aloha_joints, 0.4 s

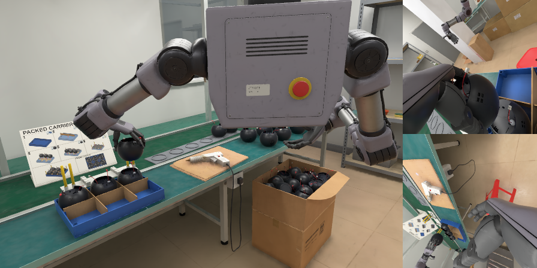R joints 16 25 95 90 -100 107, 478 -185 248, -6 98 18, 0 18 -98, 88, tips 15 -5 124, 25 98 125, 5 98 126, -15 98 122, -38 95 107. L joints 16 58 75 99 -95 -99, 434 527 209, 18 -10 -98, -4 99 -10, 96, tips 15 12 123, 26 -110 122, 5 -110 124, -16 -104 122, -39 -101 104. Torso joints 540. Base. Camera -668 118 605, 95 7 -29, 6 -100 -4
[0.271, 1.007, 1.312, 1.732, -1.651, -1.722, 1.00, 0.015, 0.012, 0.123, 0.026, -0.110, 0.122, 0.005, -0.110, 0.124, -0.016, -0.104, 0.122, -0.039, -0.101, 0.104, 0.273, 0.432, 1.654, 1.576, -1.738, 1.863, 0.92, 0.015, -0.005, 0.124, 0.025, 0.098, 0.125, 0.005, 0.098, 0.126, -0.015, 0.098, 0.122, -0.038, 0.095, 0.107, 0.540, 0.000, 0.000, 0.000]

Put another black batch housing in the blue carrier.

[0.276, 1.005, 1.309, 1.730, -1.654, -1.722, 0.96, 0.014, -0.020, 0.125, 0.024, -0.082, 0.128, 0.005, -0.093, 0.126, -0.016, -0.095, 0.124, -0.039, -0.101, 0.104, 0.275, 0.430, 1.651, 1.575, -1.738, 1.862, 0.92, 0.015, -0.005, 0.124, 0.025, 0.098, 0.125, 0.005, 0.098, 0.126, -0.015, 0.098, 0.122, -0.038, 0.096, 0.106, 0.540, -0.105, 0.044, 0.000]
